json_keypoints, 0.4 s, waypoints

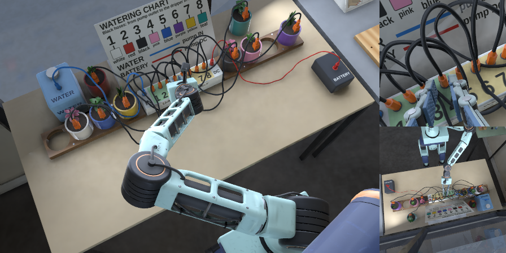R 662 19 105, 70 -14 -70, -20 -98 0, 21. Base. Camera 47 268 1200, 36 -18 -92, -45 -89 -1
{"arm": {"points": [578.1, 36.4, 189.7, 665.8, 39.1, 105.3, 657.5, -1.1, 105.4]}, "base": [0.0, 0.0, 0.000]}

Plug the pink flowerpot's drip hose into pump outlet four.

{"arm": {"points": [501.5, 49.6, 251.1, 593.4, 71.5, 166.9, 577.2, -7.1, 167.1]}, "base": [-0.2, 0.1, 0.000]}
